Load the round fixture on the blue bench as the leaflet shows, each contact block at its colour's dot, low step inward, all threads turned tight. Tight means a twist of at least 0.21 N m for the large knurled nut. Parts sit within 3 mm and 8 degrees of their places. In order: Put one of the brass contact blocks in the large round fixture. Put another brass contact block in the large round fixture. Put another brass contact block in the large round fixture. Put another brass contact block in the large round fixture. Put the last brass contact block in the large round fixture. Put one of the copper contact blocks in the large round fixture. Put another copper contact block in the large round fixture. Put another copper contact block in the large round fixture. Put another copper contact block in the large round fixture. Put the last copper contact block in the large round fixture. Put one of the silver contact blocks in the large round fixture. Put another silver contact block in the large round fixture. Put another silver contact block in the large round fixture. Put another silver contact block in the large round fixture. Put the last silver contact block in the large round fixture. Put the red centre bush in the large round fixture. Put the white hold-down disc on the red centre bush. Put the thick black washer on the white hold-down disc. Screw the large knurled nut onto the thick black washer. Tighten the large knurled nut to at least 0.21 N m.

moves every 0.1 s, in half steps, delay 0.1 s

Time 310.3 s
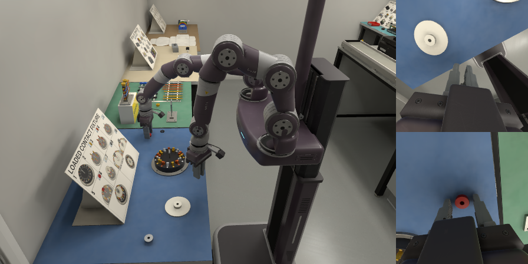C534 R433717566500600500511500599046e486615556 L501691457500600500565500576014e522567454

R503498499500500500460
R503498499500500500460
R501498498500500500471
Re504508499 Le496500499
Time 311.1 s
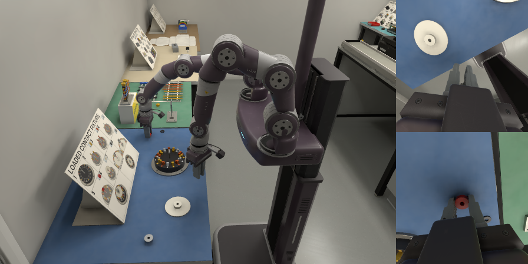C534 R433718566500600500511500599028e486616556 L501691457500600500565500576014e521567454

hold
hold
R503500499
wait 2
R508478490
R517458474
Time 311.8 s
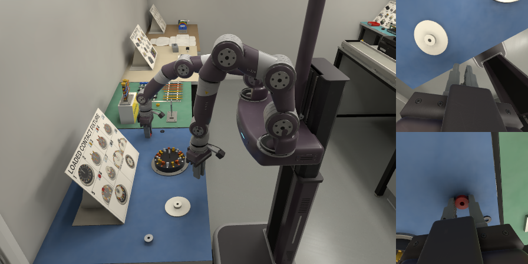C534 R434718565500600500511500599028e486616556 L501691457500600500565500576014e521567454

R531442447
R548436422
R557438403
R561446398
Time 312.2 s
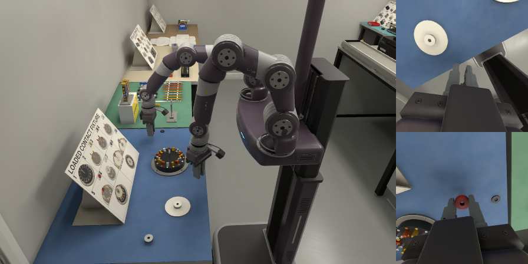C534 R441706553499600500511500599028e489600550 L501691457500600500565500576014e521567454

R562452395
R564458395
R565462393
R562468395
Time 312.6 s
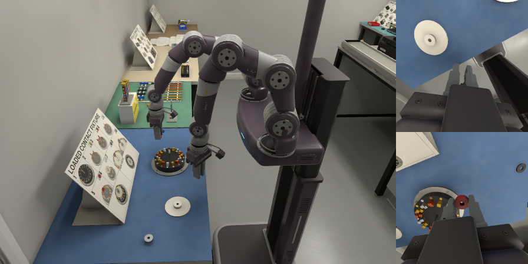C534 R453696530499600501511500599028e496585536 L501691457500600500565500576014e521567454

R559478402
R550488416
R536500440
R523508466
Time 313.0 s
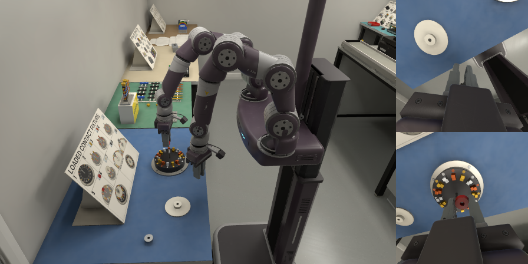C534 R464692511500600500511500599028e503579524 L501691457500600500565500576014e521567454

R512508485
hold
hold
hold
R502500501
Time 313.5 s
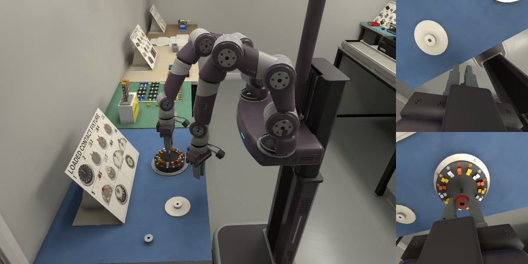C534 R466694508500600500511500599028e504579521 L501691457500600500565500576014e521567454

R502504501
R502506501
R502508501
R502508501
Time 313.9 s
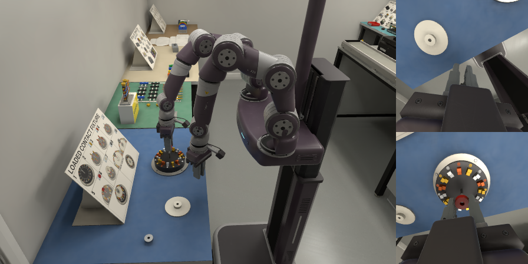C534 R466695508500600500511500599028e504580521 L501691457500600500565500576014e521567454

R502506501
R502506501
R504508501
R504508501
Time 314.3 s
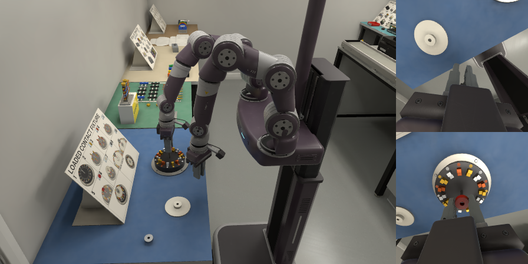C534 R466697508500600500511500599028e503581521 L501691457500600500565500576014e521567454

R502508501
R502510501
R502510501
R502510501
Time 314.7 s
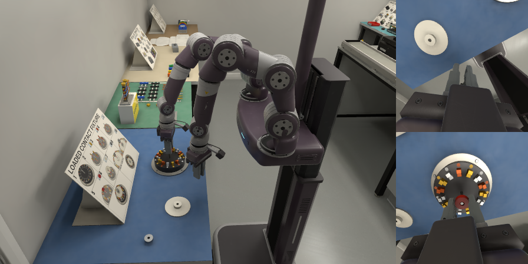C534 R466699508500600500511500599028e502583521 L501691457500600500565500576014e521567454

R502510501
R502510501
R502508501
R502512501
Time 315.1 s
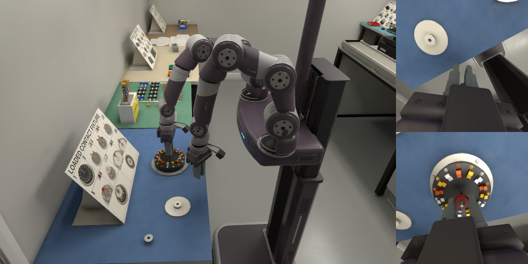C534 R466701508500600500511500599028e501584520 L501691457500600500565500576014e521567454

R502512501
R502510501
R503508499
R503508499
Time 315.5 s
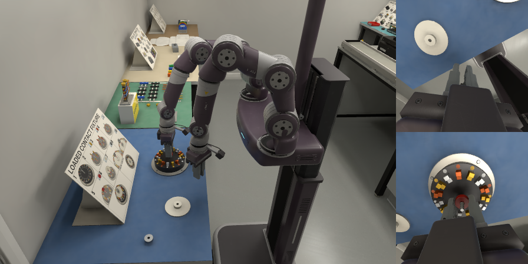C534 R466704508500600500511500599028e500587520 L501691457500600500565500576014e521567454

R502510501
R502510501
R502510501
R502510501
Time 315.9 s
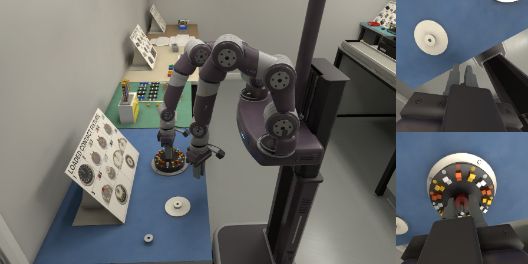C534 R466707508500600500511500599028e500589520 L501691457500600500565500576014e521567454

R502508501
R502506501
hold
hold
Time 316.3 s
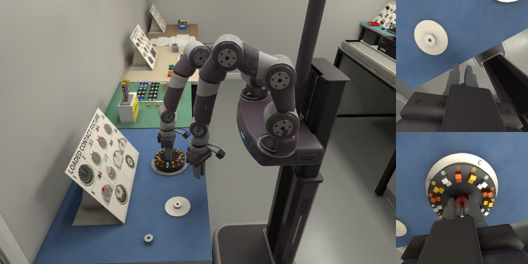C534 R466708508500600500511500599028e499590519 L501691457500600500565500576014e521567454

R502500501500500500511
hold
R502500501
hold
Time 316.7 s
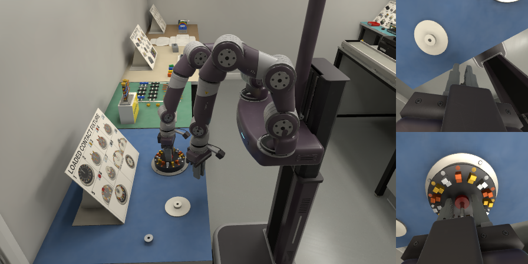C534 R466709508500600500511500599039e499590519 L501691457500600500565500576014e521567454

R502486501 L492504493500494500536
R502464501 L473514480500482500500
R503434503 L453528465500460500500
R504404508 L438540453500432500500
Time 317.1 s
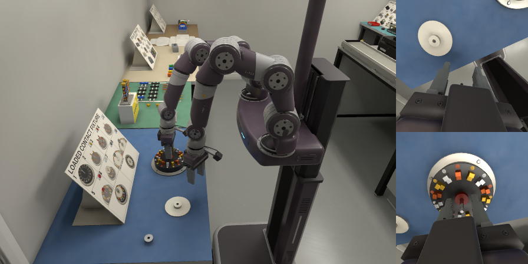C534 R467704508500600500511500599039e500588520 L497693454501600500558500582050e519569453

R508396526 L431550449499418502500
R516408552 L435556450499418502500
R525436581 L450552461499438502500
R532466604 L471540479499464502500
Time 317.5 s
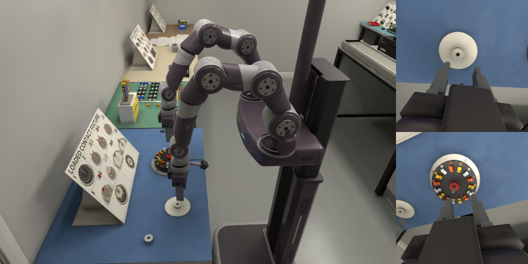C534 R468684516499600499511501599039e508572526 L482705444501600500505500600050e508580446

R535490618 L488526492499484502500
R536504623
R536514623
R536522621 L502498501499500502500
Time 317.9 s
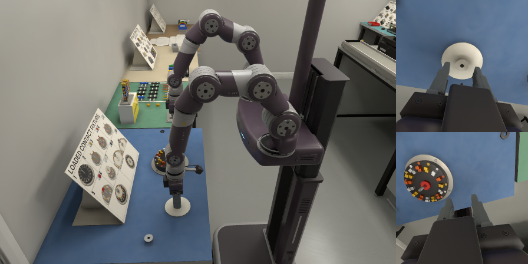C534 R475682540500600499511501599039e513566539 L480709442501600500494500600050e504587443

R533524613
R530524597
R523524574
R516524546
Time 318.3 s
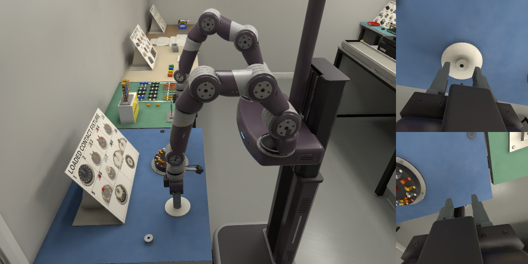C534 R481688563500600499511501599039e513568554 L480709442500600500494500600050e504587443

R510518525502500501500
hold
hold
hold
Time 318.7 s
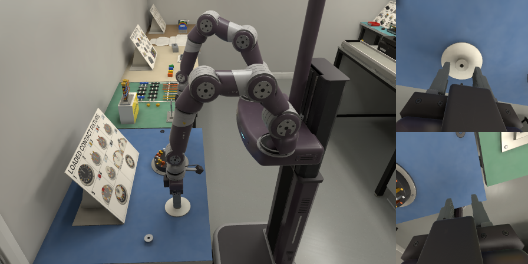C534 R483691567500600499511501599039e512570558 L479709442500600500494500600050e504587444

L503512499
L503524499
L503526499
L503522499
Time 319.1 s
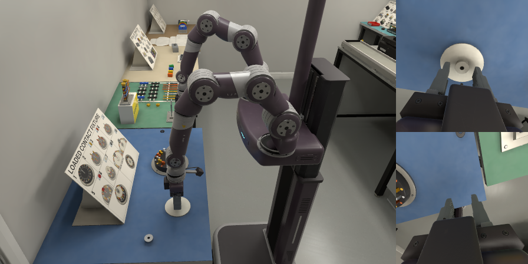C534 R483691567500600500511500599039e512570558 L480713442500600500494500600050e503589443

L503516499
L502510501
hold
hold
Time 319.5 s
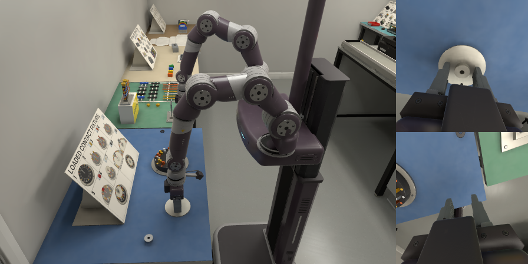C534 R483691567500600500511500599039e512570558 L480716442500600500494500600050e502592443

hold
L501498498500500500460
L501498498500500500460
L503498499500500500464
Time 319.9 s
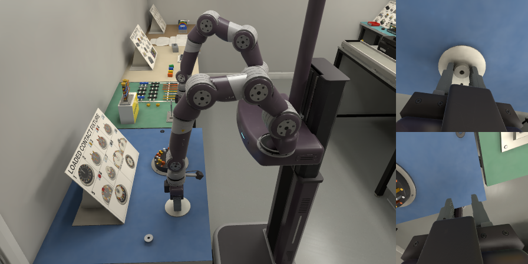C534 R483691567500600500511500599039e512570558 L480716442500600500494500600031e502592443

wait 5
L502498501
hold
L502498501
hold
hold
L500484513
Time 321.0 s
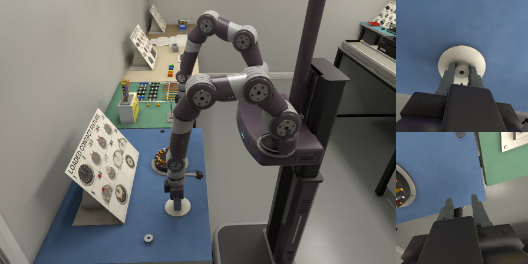C534 R483691567500600500511500599039e512570558 L480716442500600500494500600031e502592443

L496470530
R502498501 L490460560
L486454584
L485452598
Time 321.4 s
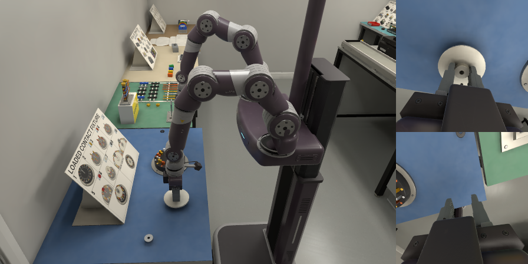C534 R483691567500600500511500599039e512570558 L478710451500600499494501600031e503588449

L483452604
L483454604
L480454605
L482456606
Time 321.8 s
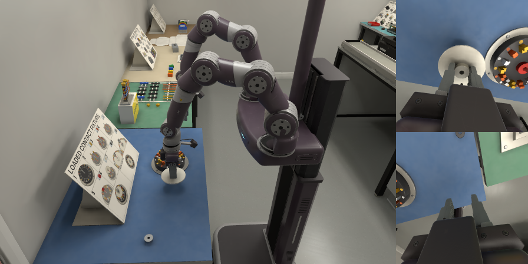C534 R483691567500600500511500599039e512570558 L474700473500600499494501600031e507582463

L482456606
L483458604
L482464600
L485478586
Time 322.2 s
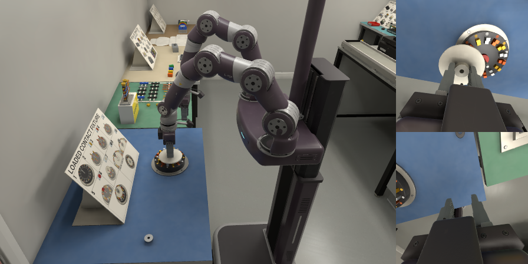C534 R483691568500600500511500599039e512570558 L470691495500600499494501600031e510580475

L490492566
L493508538
L497518514
L501512503
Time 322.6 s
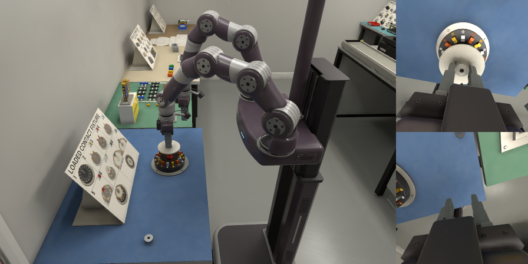C534 R483691568500600500511500599039e512570558 L467691508500600499494501600031e510584482

L503502499502500501500
hold
hold
hold
L501504496
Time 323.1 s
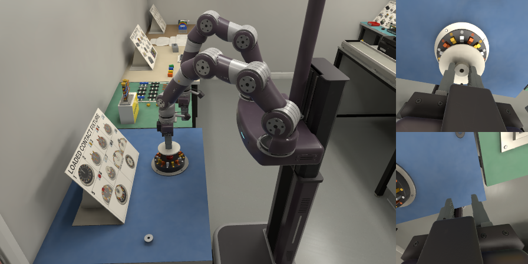C534 R483691568500600500511500599039e512570558 L467692508500600500494500600031e509585482

L501508496
L503508497
L503506499
L503506499
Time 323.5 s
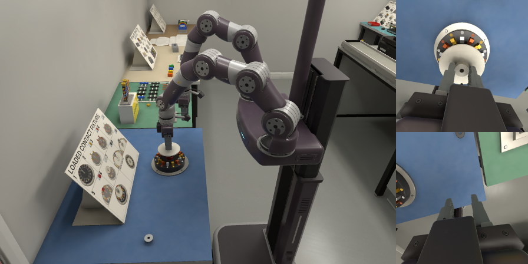C534 R483691568500600500511500599039e512570558 L467694508500600500494500600031e509586483

L503506499
L503506497
L503508497
L501508498
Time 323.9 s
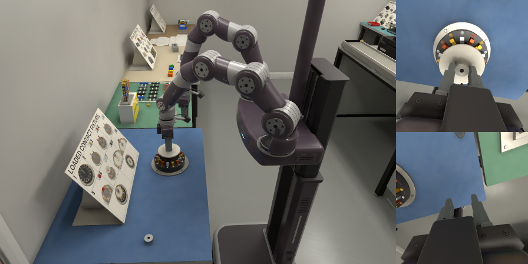C534 R483691568500600500511500599039e512570558 L467696508500600500494500600031e509588483

L501508498
L503508499
L503510499
L503510499
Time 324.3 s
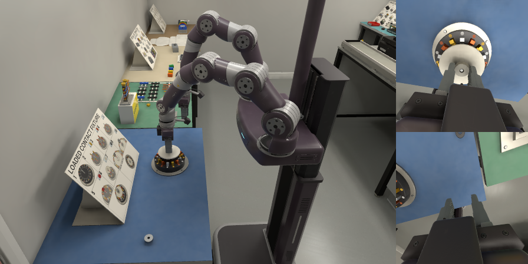C534 R483691568500600500511500599039e512570558 L467698508500600500494500600031e508589483

L503508499
L503508499
L503508497
L503508497
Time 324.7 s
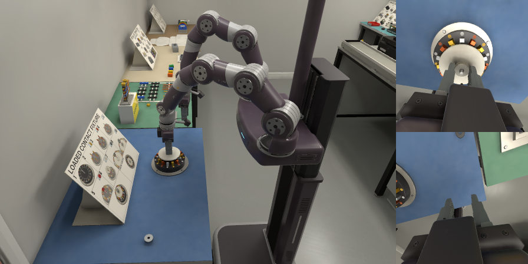C534 R483691567500600500511500599039e512570558 L467700508500600500494500600031e507591484

L501510498
L501510498
L503508499
L503508499
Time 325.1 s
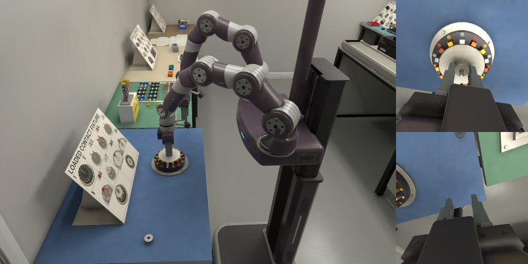C534 R483691568500600500511500599039e512570558 L467703508500600500494500600031e507593484

L503510499
L503512499
L503498499
hold
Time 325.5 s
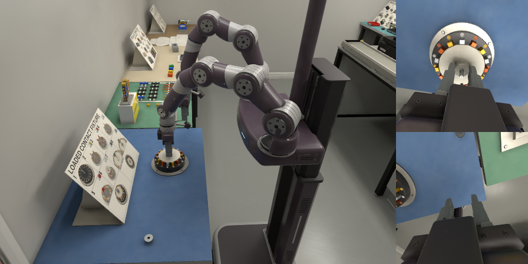C534 R483691567500600500511500599039e512570558 L467703508500600500494500600031e506594484

hold
hold
hold
hold
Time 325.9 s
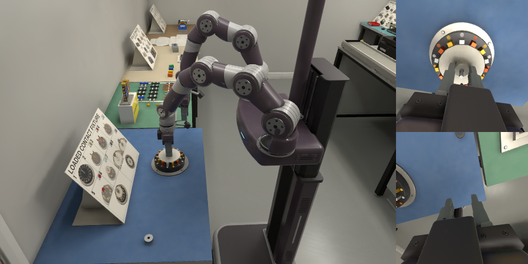C534 R483691568500600500511500599039e512570558 L467703508500600500494500600031e507593484

hold
L501500496
L504500495
hold
L505502498
L506502500
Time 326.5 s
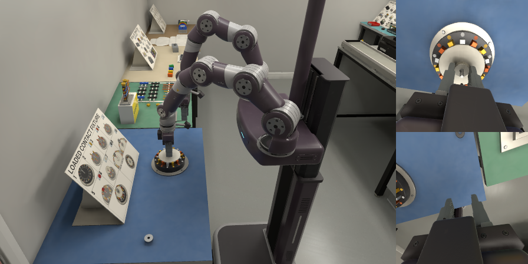C534 R483691568500600500511500599039e512570558 L467703508500600500494500600031e507593484

hold
L506502502
L504504501
L503506499
L503508499
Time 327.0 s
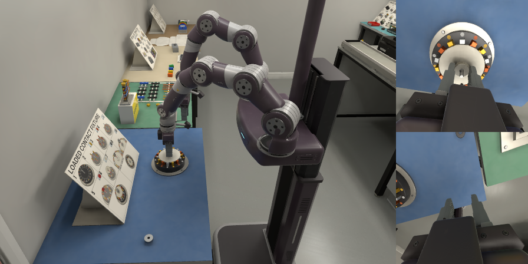C534 R483691567500600500511500599039e512570558 L467703508500600500494500600031e507593484

L503510499
L503512499
hold
hold
L503506499
